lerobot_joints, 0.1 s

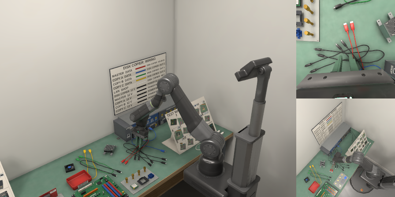R joints -20 47 85 18 47 -89, 544 169 88, -4 23 -97, 99 13 0, 21. Torso joints 536. Base. Camera -664 1061 1189, 69 -57 -44, -65 -76 -4
{"j1.pos": -20.5, "j2.pos": 46.6, "j3.pos": 85.0, "j4.pos": 18.2, "j5.pos": 46.9, "j6.pos": -89.4, "grip.pos": 19, "t1.pos": 535.8, "forward.pos": 0.0, "left.pos": 0.0, "turn_left.pos": 0.0}

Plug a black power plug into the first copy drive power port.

{"j1.pos": -19.3, "j2.pos": 47.4, "j3.pos": 82.9, "j4.pos": 22.2, "j5.pos": 52.1, "j6.pos": -104.5, "grip.pos": 19, "t1.pos": 535.8, "forward.pos": 0.2, "left.pos": 0.0, "turn_left.pos": 0.0}
